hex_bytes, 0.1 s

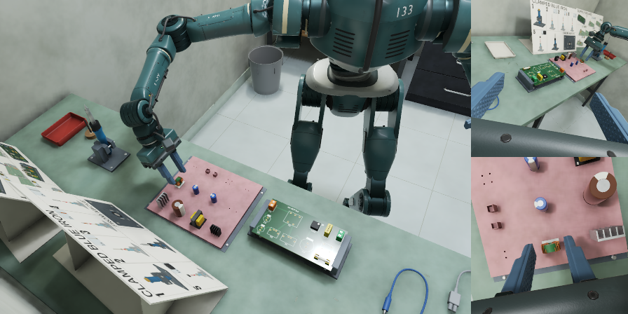R -223 726 600, 29 94 -18, -52 0 -85, 37. L 457 523 465, -95 24 -18, -20 -10 97, 110. Base. Camera 1562, -6 74 67, 100 8 0

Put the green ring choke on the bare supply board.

7E78028478048057D0AA1800800800800800800000800800800
